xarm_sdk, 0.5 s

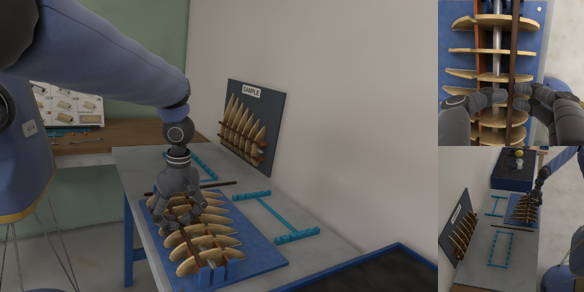R 564 -347 61, 7 1 -100, -98 -16 -7, 10, tips 0 -17 159, 15 15 160, -15 15 160. Base. Camera 439 -945 497, 32 89 -32, 95 -30 11
arm.set_servo_cartesian([563.9, -347.5, 61.2, -175.9, 0.2, -80.6])
arm.set_gripper_position(53)
arm.move_thumb(0.0, -17.0, 159.1)
arm.move_index(15.2, 14.9, 160.5)
arm.move_middle(-15.2, 15.0, 160.0)
base.move(0.0, 0.0, 0.0)

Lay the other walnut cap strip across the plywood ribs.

arm.set_servo_cartesian([563.8, -347.0, 76.4, -175.9, 0.2, -80.6])
arm.set_gripper_position(82)
arm.move_thumb(0.0, -20.0, 159.0)
arm.move_index(15.2, 18.1, 160.5)
arm.move_middle(-15.2, 17.3, 160.0)
base.move(-0.1, 0.0, 0.0)
